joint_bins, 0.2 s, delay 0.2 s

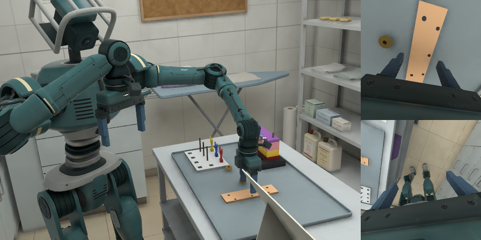R joints 96 34 -65 106 -76 115 -103, 396 -128 1229, 0 0 -100, 0 -100 0, 110. L joints 84 52 -112 85 89 -64 90, 487 325 900, 0 0 -100, 83 -56 0, 75. Torso joints 492. Base. Camera 1110 -698 1573, -63 70 -33, 75 65 -6

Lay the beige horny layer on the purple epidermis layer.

128 128 128 128 128 128 128 255 121 124 127 123 124 133 128 173 128 128 128 128
